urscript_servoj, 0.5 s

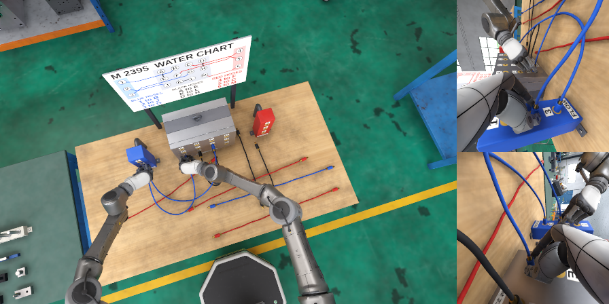R joints 76 23 -102 52 -9 3 47, 845 53 59, 74 1 -67, -1 100 0, 5, tips 16 37 134, 17 67 136, 7 48 67, -11 47 60. L joints 79 55 -110 72 29 17 5, 845 249 118, 75 -2 -67, 2 100 -1, 5, tips 16 -37 133, 17 -67 136, 7 -49 68, -11 -46 60. Torso joints 733. Base. Camera 509 -47 1350, 23 -8 -97, -30 -95 1
servoj([1.3302, 0.3938, -1.7798, 0.9087, -0.1624, 0.0519, 0.8117]) # right
rq_move(243) # right
set_thumb([0.016, 0.037, 0.134]) # right
set_index([0.017, 0.067, 0.136]) # right
set_middle([0.007, 0.048, 0.067]) # right
set_ring([-0.011, 0.047, 0.060]) # right
servoj([1.3765, 0.9562, -1.9207, 1.2500, 0.5093, 0.3044, 0.0827]) # left
rq_move(242) # left
set_thumb([0.016, -0.037, 0.133]) # left
set_index([0.017, -0.067, 0.136]) # left
set_middle([0.007, -0.049, 0.068]) # left
set_ring([-0.011, -0.046, 0.060]) # left
set_torso([0.733])
set_base([0.000, 0.000, 0.0000])

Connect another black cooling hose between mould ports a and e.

servoj([1.5108, 0.5549, -1.9412, 1.3501, -0.1267, -0.2363, 0.9746]) # right
rq_move(219) # right
set_thumb([0.015, 0.028, 0.134]) # right
set_index([0.016, 0.072, 0.136]) # right
set_middle([0.007, 0.048, 0.075]) # right
set_ring([-0.011, 0.043, 0.070]) # right
servoj([1.4043, 1.0077, -1.9160, 1.3346, 0.4909, 0.2688, 0.0982]) # left
rq_move(220) # left
set_thumb([0.015, -0.029, 0.134]) # left
set_index([0.016, -0.072, 0.135]) # left
set_middle([0.006, -0.048, 0.077]) # left
set_ring([-0.011, -0.043, 0.070]) # left
